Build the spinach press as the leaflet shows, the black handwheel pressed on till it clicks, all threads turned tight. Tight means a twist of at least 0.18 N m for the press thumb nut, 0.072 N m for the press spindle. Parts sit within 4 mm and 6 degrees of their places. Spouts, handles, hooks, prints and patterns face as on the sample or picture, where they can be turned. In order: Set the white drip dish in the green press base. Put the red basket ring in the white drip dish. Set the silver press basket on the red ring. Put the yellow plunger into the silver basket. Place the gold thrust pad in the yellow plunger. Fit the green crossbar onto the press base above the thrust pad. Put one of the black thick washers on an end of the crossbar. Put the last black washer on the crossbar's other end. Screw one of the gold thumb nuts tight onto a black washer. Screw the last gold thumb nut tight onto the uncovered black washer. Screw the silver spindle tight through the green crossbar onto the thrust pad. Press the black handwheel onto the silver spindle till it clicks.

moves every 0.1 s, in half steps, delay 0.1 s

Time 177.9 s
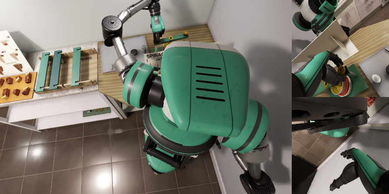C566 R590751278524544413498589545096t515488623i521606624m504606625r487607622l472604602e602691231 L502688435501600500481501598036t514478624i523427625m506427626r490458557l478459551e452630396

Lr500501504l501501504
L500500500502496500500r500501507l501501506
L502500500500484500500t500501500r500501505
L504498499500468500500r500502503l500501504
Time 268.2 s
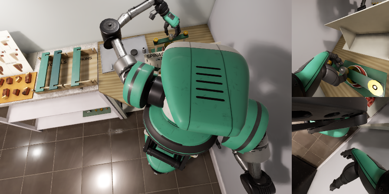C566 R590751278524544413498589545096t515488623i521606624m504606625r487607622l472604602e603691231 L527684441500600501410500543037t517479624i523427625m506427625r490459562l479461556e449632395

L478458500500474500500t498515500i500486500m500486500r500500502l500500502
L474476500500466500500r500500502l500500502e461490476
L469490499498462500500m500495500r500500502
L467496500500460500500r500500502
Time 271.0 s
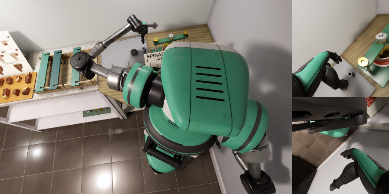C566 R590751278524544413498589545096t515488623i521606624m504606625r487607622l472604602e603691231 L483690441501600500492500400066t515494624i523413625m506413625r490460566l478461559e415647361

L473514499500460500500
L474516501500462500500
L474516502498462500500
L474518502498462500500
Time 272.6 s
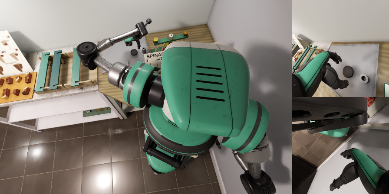C566 R590751278524544413498589545096t515488623i521606624m504606625r487607622l472604602e603691231 L463710441502600499585498447066t515494624i523413625m506413625r490460566l478461559e422642373

L490556500500496500500
L496538501500498500500
L500518502
hold
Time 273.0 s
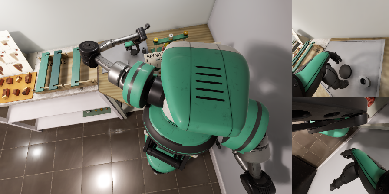C566 R590751278524544413498589545096t515488623i521606624m504606625r487607622l472604602e603691231 L462719441501600499586498450066t515494624i523413625m506413625r490460566l478461559e423643375

hold
hold
L498508498
L498520498500502502500t500496500i500503500m500503500
L500526498t500494500i500505500m500505500
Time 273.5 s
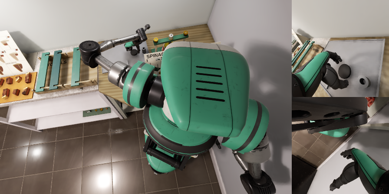C566 R590751278524544413498589545096t515488623i521606624m504606625r487607622l472604602e603691231 L461721441501600499586499449065t515493624i523413625m506413625r490460566l478461559e423643375

L502524500t500494500i500505500m500505500
L500514500t500495500i500505500m500505500
Lt500495500i500505500m500505500
Li500505500m500505500
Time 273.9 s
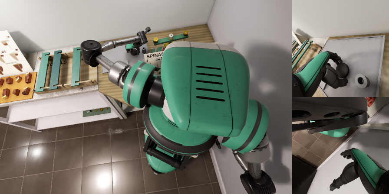C566 R590751278524544413498589545096t515488623i521606624m504606625r487607622l472604602e603691231 L462724441501600499586499449052t515487624i523420625m506419625r490460566l478461559e424644376

L500500498t500496500i500505500m500505500
Lt500494500i500503500m500503499
Lt501478497i499509499m500509498r500499498l500500499
Lt503464491i499516497m500516495r500500497l501500497
Lt504461488i498519496m499519494
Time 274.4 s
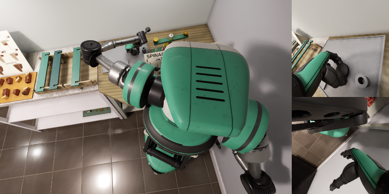C566 R590751278524544413498589545096t515488623i521606624m504606625r487607622l472604602e603691231 L461724441501600499586499449047t515484624i523422625m506422625r490460565l478461559e424644376

L500498500t504460487i498522495m499521493r500500497
L500486500m499522493r500500497l500500498
L502470502l500500498
L506444499r500500497l500499498
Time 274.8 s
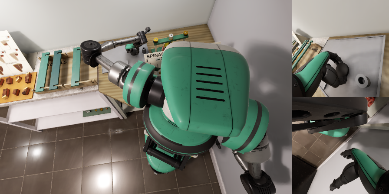C566 R590751278524544413498589545096t515488623i521606624m504606625r487607622l472604602e603691231 L461722441501600499586499449046t515483624i524423625m506422625r490460561l479460555e423644375

L512420498
L522406498500508500500r500499497l500499498
L536402500500518500500
L548410498500528500500
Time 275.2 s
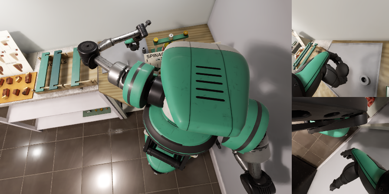C566 R590751278524544413498589545096t515488623i521606624m504606625r487607622l472604602e603691231 L465706441501600499584499445046t515483625i524423625m506422625r490459558l479459553e422642373

L557420498500536500500r499499499l500499498
L565430499500538500500
L573436498500540500500
Re500500498 L579444499500540500500r500499499e523472525
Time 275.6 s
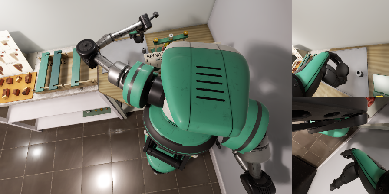C566 R590751278524544413498589545096t515488623i521606624m504606625r487607622l472604602e603691231 L478689441501600499567499426046t515483625i524423625m506422625r490459557l478458551e424639376

L583450498500540500500
L585454497500538500500
L587462497500538500500
L589466499500540500500
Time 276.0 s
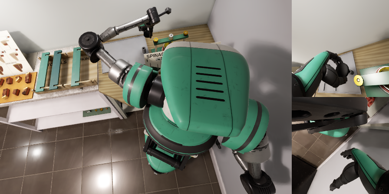C566 R590751278524544413498589545096t515488623i521606624m504606625r487607622l472604602e603691231 L493680441500600499547499412046t515483625i524423625m506422625r490458556l478458551e428634380

L591470498500540500500
L591472498500540500500e541468527
L591478498500538498500
L585492497500536498500
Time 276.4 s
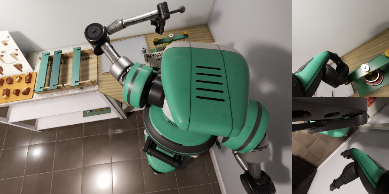C566 R590751278524544413498589545096t515488623i521606624m504606625r487607622l472604602e603691231 L514673440499600499516499401046t515483625i524423625m506422625r490458556l478458551e439627388

L573510498500530498500
L547520500502520498500
L520526501
L502518502
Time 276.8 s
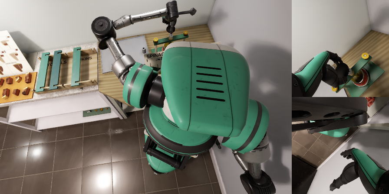C566 R590751278524544413498589545096t515488623i521606624m504606625r487607622l472604602e603691231 L527676440500600499497499400046t515483625i524423625m506422625r490458556l478458551e444627391

L498506500500500500500
hold
hold
L502502498t503460486m500521494r500499500
L502506498
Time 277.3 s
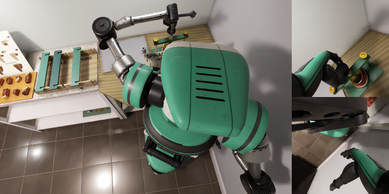C566 R590751278524544413498589545096t515488623i521606624m504606625r487607622l472604602e603691231 L527677440500600500497500400046t515483625i524423625m506422625r490458556l478458551e444627392

L500510498
L500512498
L500514500
L500516500
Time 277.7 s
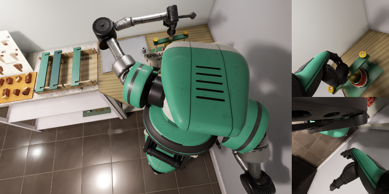C566 R590751278524544413498589545096t515488623i521606624m504606625r487607622l472604602e603691231 L528680440500600500497500400046t515483624i524423625m506422626r490457556l478458551e444628392

hold
hold
hold
L500504500t504457484i498524494m500523492
L500508500t504456483m500524492
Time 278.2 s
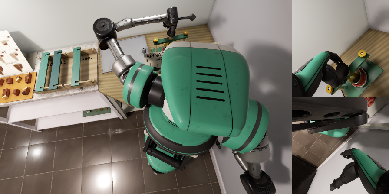C566 R590751278524544413498589545096t515488623i521606624m504606625r487607622l472604602e603691231 L528681440500600500497500400046t515483624i524423625m506422626r490457556l478458551e444629392

L500512500
L500516500500500500500i497524494
L500520500
L498524500
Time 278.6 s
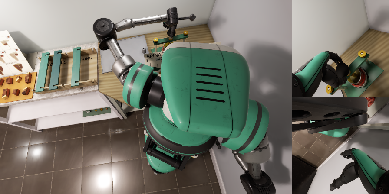C566 R590751277524544414498589545096t515488623i521606624m504606625r487607622l472604602e603691231 L528682440500600501497501400045t514483624i525423625m507422625r490457556l478458551e444629392

L498528500
L498532500
L498534500
L498534500
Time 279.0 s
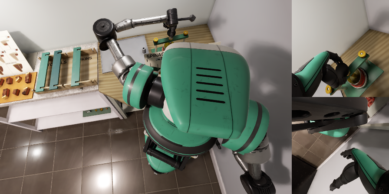C566 R590751277524544414498589545096t515488623i521606624m504606625r487607622l472604602e603691231 L528682440501600501497501400045t513483624i524423625m507422625r490457556l478458551e444629392

L498536500
L498534500
L498530500
L498524500
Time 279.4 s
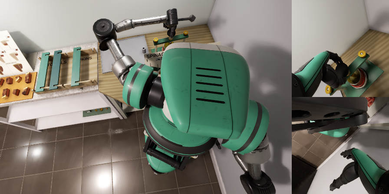C566 R590751277524544414498589545096t515488623i521606624m504606625r487607622l472604602e603691231 L528682440501600501497501400045t513483624i524424625m507422625r490457556l478458551e444629392

L498516500e498496498
L498508500
L498502498
L498500498
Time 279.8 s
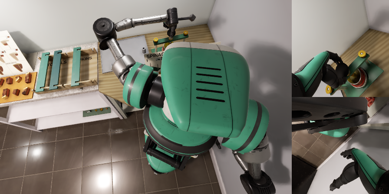C566 R590751278524544413498589545096t515488623i521606624m504606625r487607622l472604602e603691231 L528682440500600500497500400045t513483624i524424625m507422625r490457556l478458551e444628392

L498498498
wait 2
L500498498t504462488i497519496m498520494r500500499
L500496498t503470493i498515498m498516496r500499499
L500494498t502479496i498511498m499512497
L498492498t502485498i499508499m500509498
Lt502488498i499507499m500508498
Lt501490499i499506499m500507498
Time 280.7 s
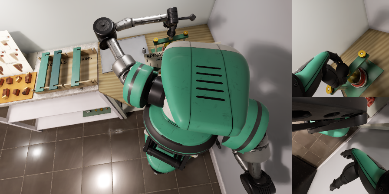C566 R590751278524544413498589545096t515488623i521606624m504606625r487607622l472604602e603691231 L528681440500600500497500400047t514484624i524423626m507421626r490456555l478458551e444628392

Lt501491499i499505499m500506499
Lt500492500i499504500m500505499r500501501
Lt500495500i499503500m500504500l500500501
Lt500498500i500501500m500502500r499500500
Lt500501500i500500499m500500499r500499499l500500499
L500494500i500499500m500499500l500500499
L500494500t500502500i500499500m500499500
Lt500503499i500498500m500498500
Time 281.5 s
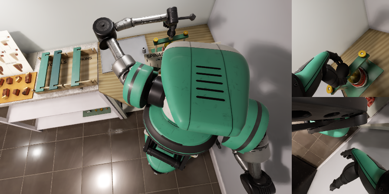C566 R590751278524544413498589545096t515488623i521606624m504606625r487607622l472604602e603691231 L528681440500600500497500400051t514486625i525420625m507419626r490456555l478458550e444628392

Lt500506500i500495500m500495500r500501501l501500501
L500498500t501507500i499494500m499494499r500504503l501501503
L500496500t501505500m499496499r500501505l501502506
L500486498t501502500r500503505l500501504
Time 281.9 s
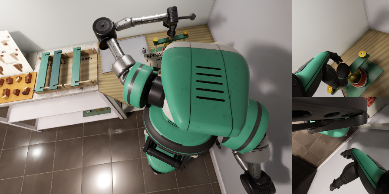C566 R590751278524544413498589545096t515488623i521606624m504606625r487607622l472604602e603691231 L528680440500600500497500400061t514491625i524416626m507415626r490458557l478459551e444628392

L500474498r500501506l500501502
L500456500l501502503
L500442500r499499503
L500436498r500500502
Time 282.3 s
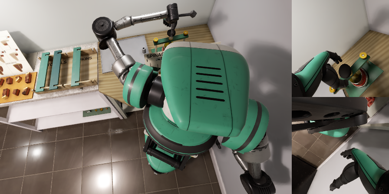C566 R590751278524544413498589545096t515488623i521606624m504606625r487607622l472604602e603691231 L528673440500600500497500400065t515493624i524414626m506413625r491460564l479461557e444626391

L500436498r500500502l500500501e505474495
L500448500l500499501
L500464498
L500484500l500499501
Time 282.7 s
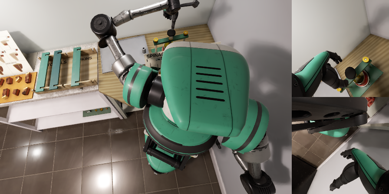C566 R590751278524544413498589545096t515488623i521606624m504606625r487607622l472604602e603691231 L528661440500600500497500400065t515493624i524414626m506413625r490460566l479461559e445622390

L500494500
hold
hold
hold
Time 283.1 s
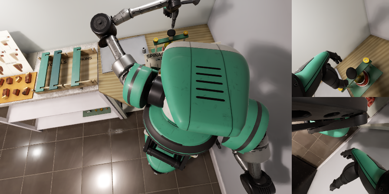C566 R590751278524544413498589545096t515488623i521606624m504606625r487607622l472604602e603691231 L528660440500600500497500400065t515493624i524414626m506413625r490460566l479461559e445622390

hold
hold
hold
hold
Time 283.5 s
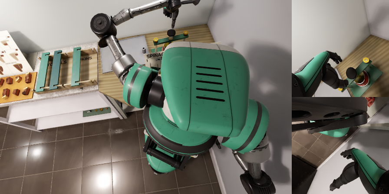C566 R590751278524544413498589545096t515488623i521606624m504606625r487607622l472604602e603691231 L528660440500600500497500400065t515493624i524414626m506413625r490460566l479461559e445622390

hold
hold
hold
hold
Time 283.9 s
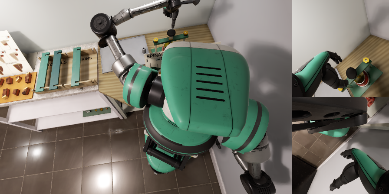C566 R590751278524544413498589545096t515488623i521606624m504606625r487607622l472604602e603691231 L528660440500600500497500400065t515493624i524414626m506413625r490460566l479461559e445622390

done
